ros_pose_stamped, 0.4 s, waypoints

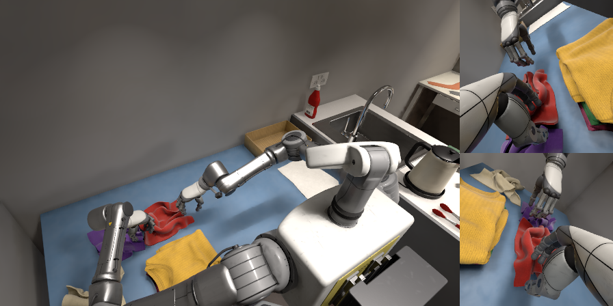R 573 162 95, 1 2 -100, 32 95 2, 40, tips 14 23 134, 25 79 135, 7 79 135, -11 80 132. L 561 381 91, 0 0 -100, -29 96 0, 44, tips 14 -21 134, 25 -81 136, 7 -81 136, -12 -81 131. Base. Camera -120 446 1081, 63 -42 -66, -52 -85 5
right_pose: {position: {x: 0.5734, y: 0.1619, z: 0.0951}, orientation: {x: 0.162, y: 0.987, z: 0.011, w: 0.002}}
right_gripper: {position: 0.0402}
right_thumb: {thumb_x: 0.0140, thumb_y: 0.0227, thumb_z: 0.1344}
right_index: {index_x: 0.0249, index_y: 0.0787, index_z: 0.1355}
right_middle: {middle_x: 0.0066, middle_y: 0.0793, middle_z: 0.1351}
right_ring: {ring_x: -0.0113, ring_y: 0.0798, ring_z: 0.1316}
left_pose: {position: {x: 0.5614, y: 0.3810, z: 0.0910}, orientation: {x: -0.147, y: 0.989, z: 0.002, w: 0.000}}
left_gripper: {position: 0.0436}
left_thumb: {thumb_x: 0.0136, thumb_y: -0.0207, thumb_z: 0.1345}
left_index: {index_x: 0.0248, index_y: -0.0805, index_z: 0.1355}
left_middle: {middle_x: 0.0067, middle_y: -0.0805, middle_z: 0.1356}
left_ring: {ring_x: -0.0117, ring_y: -0.0809, ring_z: 0.1314}
base: {forward: 0.0000, left: 0.0000, turn_left: 0.000}

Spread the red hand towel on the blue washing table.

right_pose: {position: {x: 0.5831, y: 0.1724, z: 0.0450}, orientation: {x: 0.086, y: 0.996, z: 0.016, w: 0.000}}
right_thumb: {thumb_x: 0.0137, thumb_y: 0.0221, thumb_z: 0.1344}
right_index: {index_x: 0.0249, index_y: 0.0794, index_z: 0.1355}
right_middle: {middle_x: 0.0066, middle_y: 0.0796, middle_z: 0.1350}
right_ring: {ring_x: -0.0113, ring_y: 0.0800, ring_z: 0.1315}
left_pose: {position: {x: 0.5657, y: 0.3767, z: 0.0274}, orientation: {x: -0.092, y: 0.996, z: -0.004, w: 0.000}}
left_gripper: {position: 0.0434}
left_thumb: {thumb_x: 0.0139, thumb_y: -0.0211, thumb_z: 0.1345}
left_index: {index_x: 0.0248, index_y: -0.0807, index_z: 0.1355}
left_middle: {middle_x: 0.0067, middle_y: -0.0802, middle_z: 0.1355}
left_ring: {ring_x: -0.0117, ring_y: -0.0803, ring_z: 0.1314}
base: {forward: 0.0001, left: 0.0000, turn_left: 0.000}
